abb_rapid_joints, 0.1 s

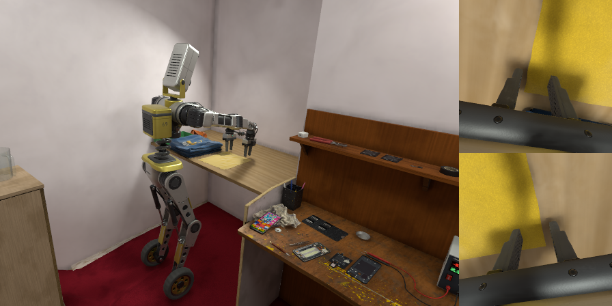R joints 81 1 -107 30 104 -75 -73, 587 -84 861, -4 5 -100, 98 18 -3, 40. L joints 81 13 -102 54 94 -72 -39, 553 86 859, -3 -5 -100, -98 -18 4, 38. Torso joints 446. Base. Camera -720 -1420 1492, 61 72 -32, 77 -63 6
T_ROB_R: MoveAbsJ [80.9,1.3,-106.6,30.2,103.7,-74.5,-72.8], vmax, fine, tool0;
T_ROB_R: g_MoveTo 40.0;
T_ROB_L: MoveAbsJ [80.9,12.5,-102.0,53.8,94.5,-72.5,-38.6], vmax, fine, tool0;
T_ROB_L: g_MoveTo 37.8;
Set_torso [445.8];
Set_base [0.0,0.0,0.0];

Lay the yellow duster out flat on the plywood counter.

T_ROB_R: MoveAbsJ [80.1,0.8,-106.5,28.9,103.5,-74.2,-73.4], vmax, fine, tool0;
T_ROB_L: MoveAbsJ [81.1,11.9,-104.1,52.8,96.1,-71.1,-39.2], vmax, fine, tool0;
Set_torso [442.2];
Set_base [-0.1,0.0,0.0];
